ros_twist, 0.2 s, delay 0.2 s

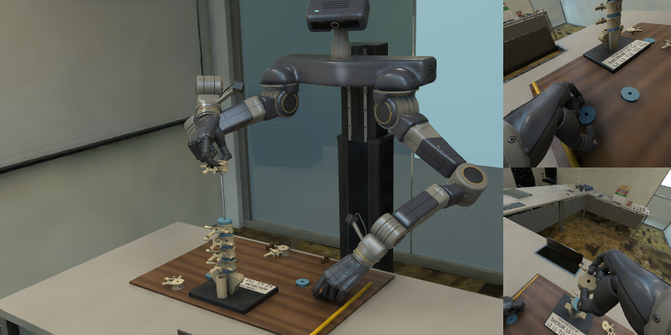R 635 7 369, -2 42 -91, 98 16 6, 17, tips 16 25 107, 17 67 108, 6 45 63, -10 43 56, -22 41 51. L 497 224 12, -14 -40 -91, -94 33 0, 29, tips 16 -16 107, 16 -77 108, 6 -43 74, -10 -40 66, -22 -39 60. Base. Camera 1765 1023 780, -75 -61 -27, -62 78 -6

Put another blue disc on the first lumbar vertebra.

right_twist: {linear: {x: -0.001, y: 0.001, z: -0.025}, angular: {x: -0.01, y: 0.00, z: -0.03}}
right_gripper: {position: 0.002}
right_thumb: {thumb_x: 0.000, thumb_y: 0.000, thumb_z: 0.000}
right_index: {index_x: 0.000, index_y: 0.000, index_z: 0.000}
right_middle: {middle_x: 0.000, middle_y: 0.000, middle_z: 0.000}
right_ring: {ring_x: 0.000, ring_y: 0.000, ring_z: 0.000}
right_little: {little_x: 0.000, little_y: 0.000, little_z: 0.000}
left_twist: {linear: {x: -0.001, y: -0.005, z: -0.012}, angular: {x: 0.00, y: 0.00, z: 0.00}}
left_gripper: {position: 0.021}
left_thumb: {thumb_x: 0.003, thumb_y: -0.005, thumb_z: -0.003}
left_index: {index_x: 0.003, index_y: 0.010, index_z: 0.000}
left_middle: {middle_x: 0.000, middle_y: 0.000, middle_z: 0.000}
left_ring: {ring_x: 0.000, ring_y: 0.000, ring_z: 0.000}
left_little: {little_x: 0.000, little_y: 0.000, little_z: 0.000}
cmd_vel: {linear: {x: 0.000, y: 0.000}, angular: {z: 0.00}}
